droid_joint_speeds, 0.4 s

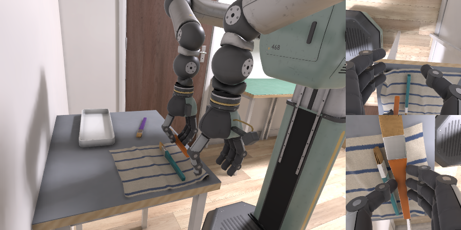R joints 97 14 -113 100 -68 4 -1, 479 -36 64, -1 0 -100, -100 7 1, 12, tips 0 -18 144, 23 13 146, 0 11 146, -23 12 146. L joints 112 32 -126 111 -61 9 -14, 490 178 102, 0 0 -100, 100 1 0, 55, tips 0 37 145, 23 -36 146, 0 -36 146, -23 -36 146. Torso joints 712. Base. Camera 754 513 380, -38 -85 -36, -92 38 9

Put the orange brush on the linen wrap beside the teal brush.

[-0.11, -0.25, -0.05, -0.11, 0.09, -0.09, 0.05, 1.00, 0.000, 0.000, 0.000, 0.000, 0.000, 0.000, 0.000, 0.000, 0.000, 0.000, 0.000, 0.000, -0.01, -0.01, 0.00, -0.01, 0.01, -0.01, 0.00, 0.56, 0.000, 0.000, 0.000, 0.000, 0.000, 0.000, 0.000, 0.000, 0.000, 0.000, 0.000, 0.000, 0.007, 0.000, 0.000, 0.000]
